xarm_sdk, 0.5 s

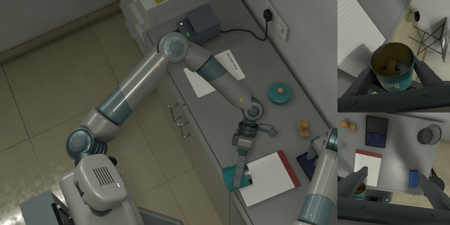R 697 -192 299, 0 0 -100, 0 -100 0, 128. L 496 -26 91, -51 -59 -63, -38 -50 78, 86. Camera 200 -524 1864, 10 43 -90, 90 -42 -11
right.set_servo_cartesian([697.3, -191.6, 299.1, 180.0, 0.1, -0.1])
right.set_gripper_position(850)
left.set_servo_cartesian([496.2, -26.1, 91.2, 128.7, 1.7, -39.7])
left.set_gripper_position(568)

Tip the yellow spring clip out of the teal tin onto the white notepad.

right.set_servo_cartesian([697.3, -191.4, 299.2, 180.0, 0.1, -0.1])
left.set_servo_cartesian([487.8, -38.4, 85.2, 125.2, 8.7, -36.0])
left.set_gripper_position(501)
